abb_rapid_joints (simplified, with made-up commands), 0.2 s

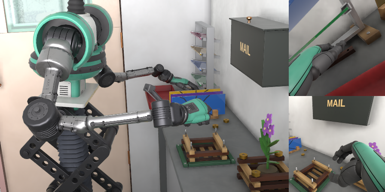R joints -5 52 14 101 117 -59 -34, 454 -297 212, 7 70 -71, 84 34 43, 32, tips 15 23 125, 24 71 126, 6 70 125, -10 40 66, -22 39 59. L joints 2 26 35 76 59 -45 -46, 458 578 10, 30 4 -95, -95 -11 -30, 10, tips 68 -88 87, 30 -110 119, 6 -117 127, -18 -110 121, -41 -93 104. Torso joints 273. Base. Camera 402 -1432 641, -8 95 -29, 100 8 -4
T_ROB_R: MoveAbsJ [-5.2,52.0,13.8,100.6,117.4,-58.6,-33.5], v10, fine, tool0;
T_ROB_R: g_MoveTo 32.4;
T_ROB_R: Set_thumb [14.6,23.2,124.6];
T_ROB_R: Set_index [23.9,70.9,125.9];
T_ROB_R: Set_middle [6.1,70.2,125.3];
T_ROB_R: Set_ring [-10.0,40.1,66.0];
T_ROB_R: Set_little [-21.6,39.0,59.4];
T_ROB_L: MoveAbsJ [2.0,26.4,35.0,76.0,59.2,-44.7,-46.3], v10, fine, tool0;
T_ROB_L: g_MoveTo 10.5;
T_ROB_L: Set_thumb [68.5,-87.7,86.8];
T_ROB_L: Set_index [29.5,-109.6,119.4];
T_ROB_L: Set_middle [5.6,-116.6,126.6];
T_ROB_L: Set_ring [-18.1,-109.8,121.0];
T_ROB_L: Set_little [-41.4,-93.4,104.4];
Set_torso [273.0];
Set_base [0.0,0.0,0.0];

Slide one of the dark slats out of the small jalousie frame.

T_ROB_R: g_MoveTo 32.6;
T_ROB_R: Set_thumb [14.8,23.2,124.6];
T_ROB_R: Set_index [23.9,71.1,125.9];
T_ROB_R: Set_middle [6.0,69.8,125.3];
T_ROB_R: Set_ring [-10.0,40.0,65.3];
T_ROB_R: Set_little [-21.3,38.9,59.5];
T_ROB_L: MoveAbsJ [2.4,26.2,34.8,74.8,59.7,-44.1,-47.4], v30, fine, tool0;
T_ROB_L: g_MoveTo 10.6;
T_ROB_L: Set_thumb [68.4,-87.7,86.9];
T_ROB_L: Set_index [29.6,-109.8,119.4];
T_ROB_L: Set_middle [5.7,-117.0,126.8];
T_ROB_L: Set_ring [-18.1,-110.0,120.9];
T_ROB_L: Set_little [-41.0,-93.1,104.1];
Set_base [-0.1,-0.1,0.0];
